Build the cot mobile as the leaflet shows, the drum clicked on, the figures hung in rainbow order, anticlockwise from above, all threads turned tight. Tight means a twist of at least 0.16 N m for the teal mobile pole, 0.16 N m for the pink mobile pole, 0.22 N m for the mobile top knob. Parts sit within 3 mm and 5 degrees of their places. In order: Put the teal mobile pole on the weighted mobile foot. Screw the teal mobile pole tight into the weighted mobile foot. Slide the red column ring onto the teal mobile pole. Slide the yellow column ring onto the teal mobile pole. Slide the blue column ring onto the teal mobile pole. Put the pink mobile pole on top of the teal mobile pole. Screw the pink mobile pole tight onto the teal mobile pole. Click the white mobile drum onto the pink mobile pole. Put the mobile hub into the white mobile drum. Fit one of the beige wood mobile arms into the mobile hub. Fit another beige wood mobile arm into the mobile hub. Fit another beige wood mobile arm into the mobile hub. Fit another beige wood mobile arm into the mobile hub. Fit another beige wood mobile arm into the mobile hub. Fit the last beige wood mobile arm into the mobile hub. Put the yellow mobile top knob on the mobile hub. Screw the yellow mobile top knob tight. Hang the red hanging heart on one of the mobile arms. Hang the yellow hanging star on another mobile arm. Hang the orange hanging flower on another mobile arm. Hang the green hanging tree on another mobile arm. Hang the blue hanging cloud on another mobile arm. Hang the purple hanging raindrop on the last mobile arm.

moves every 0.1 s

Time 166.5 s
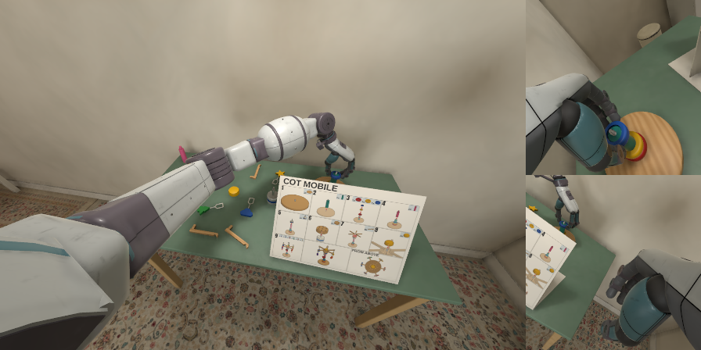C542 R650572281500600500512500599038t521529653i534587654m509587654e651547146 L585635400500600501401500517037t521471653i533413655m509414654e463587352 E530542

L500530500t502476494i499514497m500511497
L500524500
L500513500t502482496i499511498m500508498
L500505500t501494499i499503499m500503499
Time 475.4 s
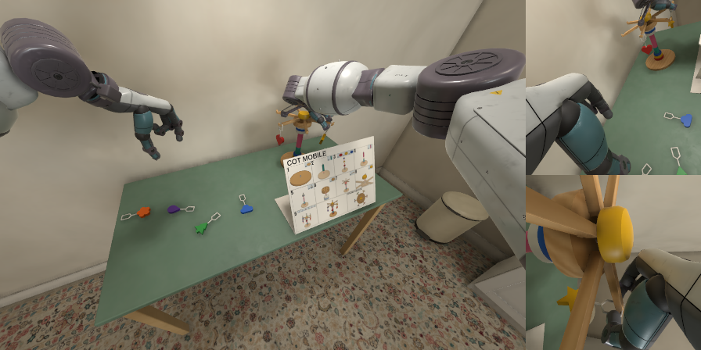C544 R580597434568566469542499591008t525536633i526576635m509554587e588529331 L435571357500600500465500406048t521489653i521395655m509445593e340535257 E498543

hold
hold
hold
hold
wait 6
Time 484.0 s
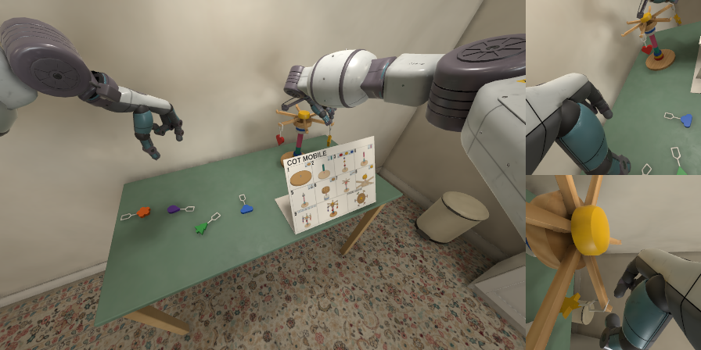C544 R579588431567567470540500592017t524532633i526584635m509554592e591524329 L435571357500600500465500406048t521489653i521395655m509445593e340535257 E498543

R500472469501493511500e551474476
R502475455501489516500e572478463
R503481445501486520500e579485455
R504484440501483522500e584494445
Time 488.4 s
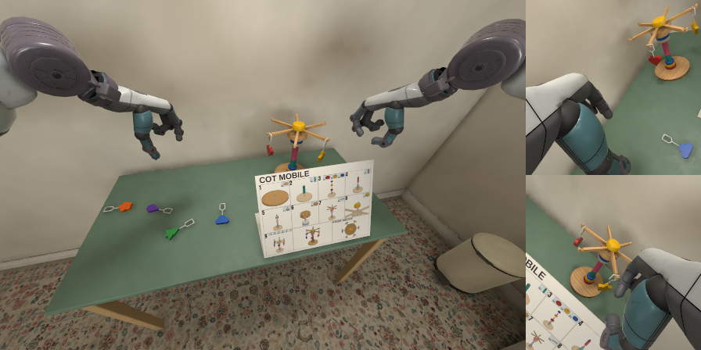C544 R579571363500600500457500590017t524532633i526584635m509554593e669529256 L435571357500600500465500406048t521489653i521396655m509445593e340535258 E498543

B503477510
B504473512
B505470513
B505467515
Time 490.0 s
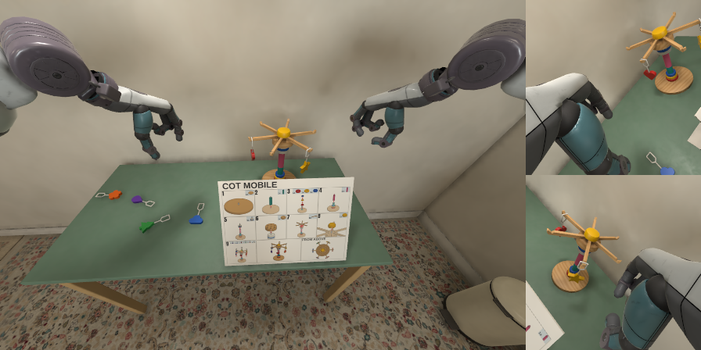C544 R579571363500600500457500590017t524532633i526584635m509554593e668529256 L435571357500600500465500406048t521489653i521396655m509445593e339535257 E498543

B501489505
hold
hold
hold
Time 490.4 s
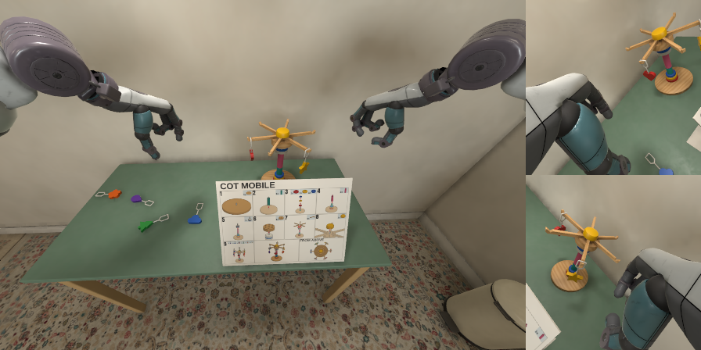C544 R579571363500600500457500590017t524532633i526584635m509554593e669529256 L435571357500600500465500406048t521489653i521396655m509445593e340535257 E498543

hold
hold
hold
hold
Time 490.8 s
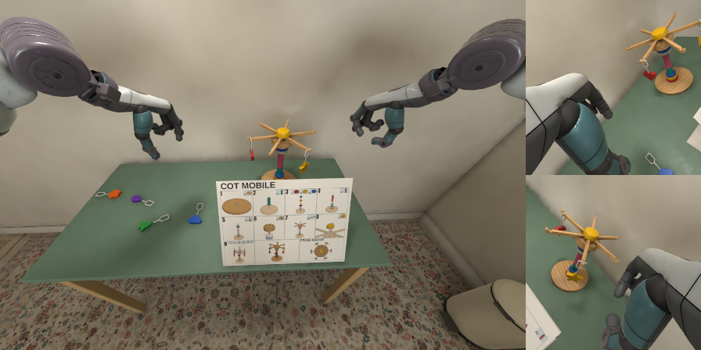C544 R579571363500600500457500590017t524532633i526584635m509554593e668529256 L435571357500600500465500406048t521489653i521395655m509445593e339535257 E498543

hold
hold
hold
Lt500504501i500495501
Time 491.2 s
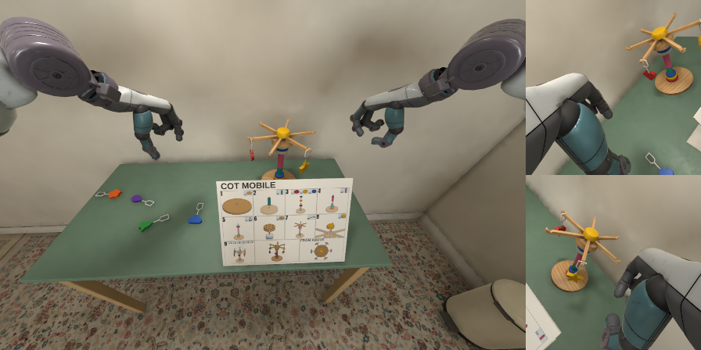C544 R579571363500600500457500590017t524532633i526584635m509554593e669529256 L435571357500600500465500406048t521489653i521395655m509445593e340535257 E498543

Lt500512501i500486501
Lt500520500i500480499
Lt500520498i500482497
hold
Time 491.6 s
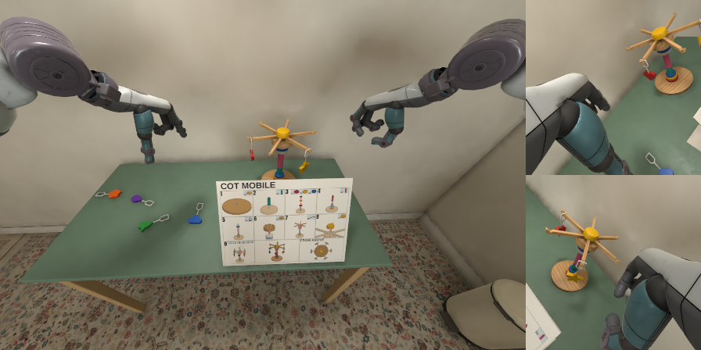C544 R579571363500600500457500590017t524532633i526584635m509554593e669529256 L435571357500600500465500406081t521510653i521373654m509445593e340535257 E498543

hold
hold
hold
L493504501t500498501i500502501
L484509503500499499500t500495501i500506502
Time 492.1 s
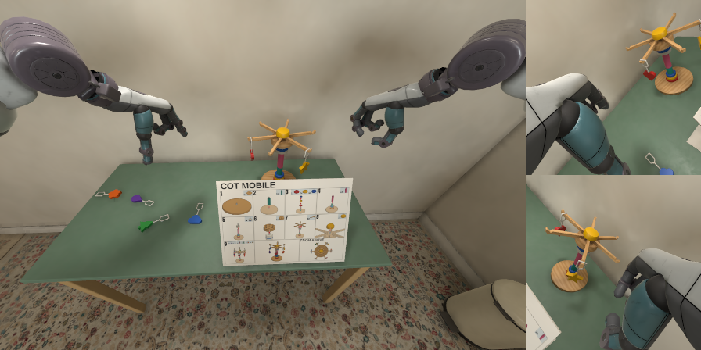C544 R579571363500600500457500590017t524532633i526584635m509554593e668529256 L435571357500600500465500406085t521513652i521371653m509445593e339535257 E498543

L471517507500498499500t500492501i500509501
L461523509499497498500t500490501i500510501
L453527511499497498500t500489501i500510500
L451528511500497497500t500492500i500509500
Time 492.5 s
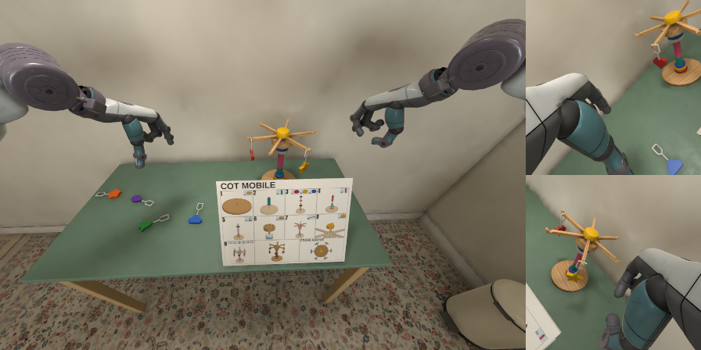C544 R579571363500600500457500590017t524532633i526584635m509554593e669529256 L420580360503600499468500405067t521502655i521384655m509445593e336539249 E498543

L451528512500497498500i500510500
L451528511500497498500t500498498i500510497e494503479
L451528512500497498500t500495500i501511492
L450528512500497498500t500492500i502510487
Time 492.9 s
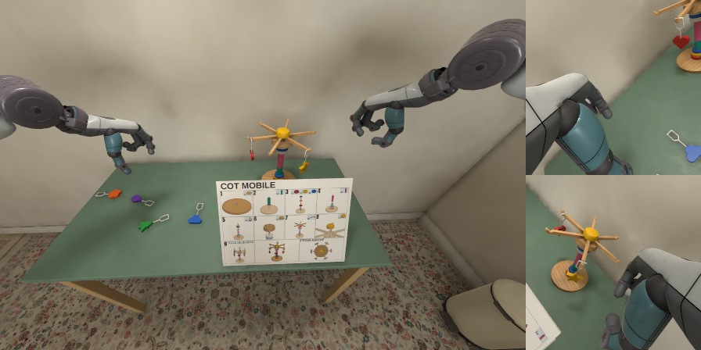C544 R579571363500600500457500590017t524532633i526584635m509554593e668529256 L400591365506600499472500404054t522496653i522398651m509445593e334541240 E498543

L451528512500497498500t500491498i503509484
L451528512500497498500t500490492i502509489
L451528512499497498500t502489485i502509494
L451528512499497498500t502490482i501505498
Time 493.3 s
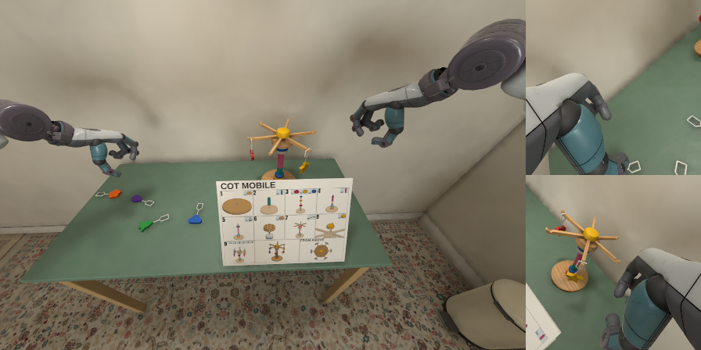C544 R579571363500600500457500590017t524532633i526584635m509554593e669529256 L380603370510600498476500403034t523482646i525411636m509445593e333544237 E498543

L451528512500497498500t502491487i501503499
L451529511500496498500t500491494i500503500e501504503
L451529511500496498500t500495500i500500501e501502504
L451528511500496498500t500499502i500504499m500500499
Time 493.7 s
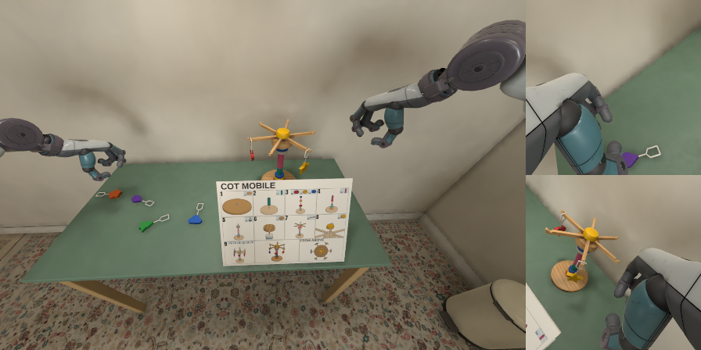C544 R579571363500600500457500590017t524532633i526584635m509554593e669529256 L360614374513599498480500402021t524471634i525415635m509445593e334546239 E498543

L451529511500497498500t500505500i500501500m500500501
L451527511501496498500t500501499m500500501
L451530510501496499500t500496499
L450529510501496499500t500495499
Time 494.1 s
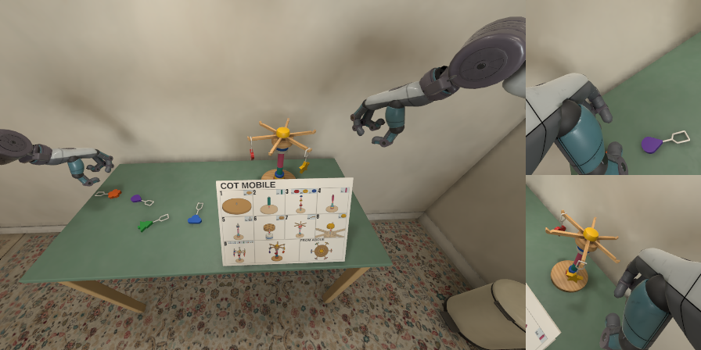C544 R579571363500600500457500590017t524532633i526584635m509554593e669529256 L343624378517599499485501401022t524473634i525416635m509445593e335549244 E498543

L451529510500496498500t500496499i500501500
L451529510500495498500t501493497i501508497m500500497
L452530510501495498500t500499500i500501500m500500499e513517527
L452529510501494499500t500499500i500501500
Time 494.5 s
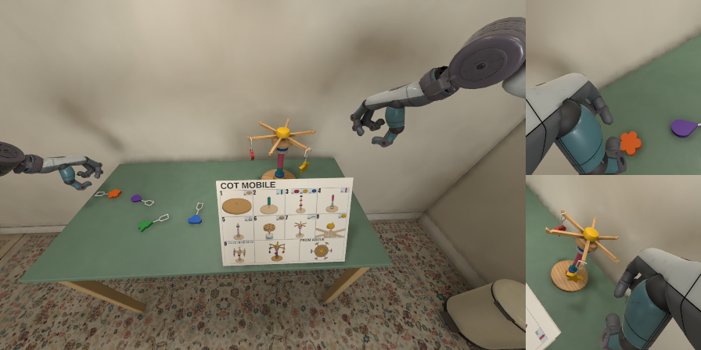C544 R579571363500600500457500590017t524532633i526584635m509554593e669529256 L323635382520598500490502400013t524466632i526420634m509445592e339557254 E498543

L454527509501494499500i499496501m500500502
L458526507500495499500t500500501i500497501m500500501
L468520506501496499500
L479513504500497500500
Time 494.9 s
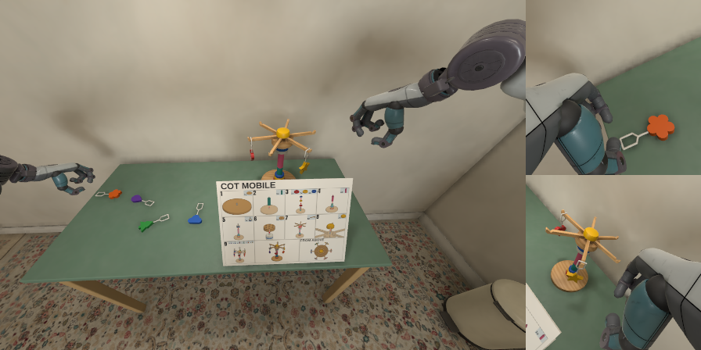C544 R579571363500600500457500590017t524532633i526584635m509554593e669529256 L304647386523597503498503400015t524467633i526416635m509445593e349566269 E498543

L490506502500498501500
L497501501
hold
hold
